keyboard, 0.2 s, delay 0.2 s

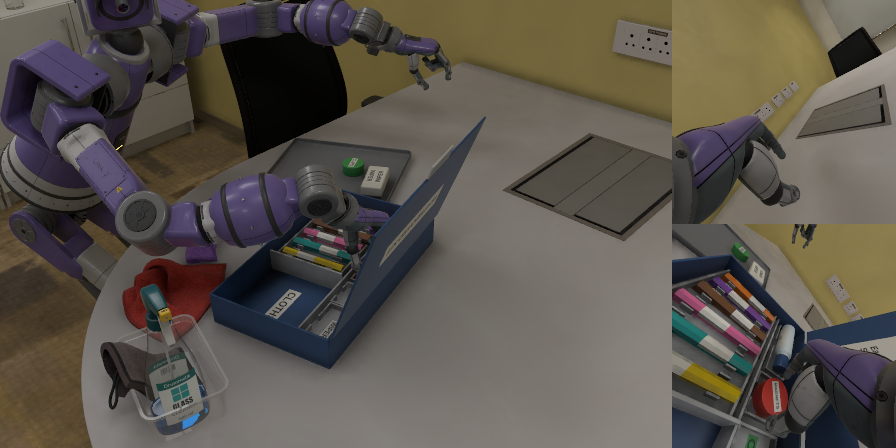R 36 785 1030, 20 97 -17, 65 0 76, 38, tips 15 10 124, 15 83 126, 6 43 73, -10 40 66. L 222 679 1633, 40 92 -2, -92 40 6, 27, tips 15 -18 125, 15 -76 126, 6 -44 74, -10 -40 66. Base. Camera 847, -2 56 83, 100 4 0

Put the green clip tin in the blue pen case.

R> a4 r18 w8 z3 thumb 0 -1 0 index 0 1 0
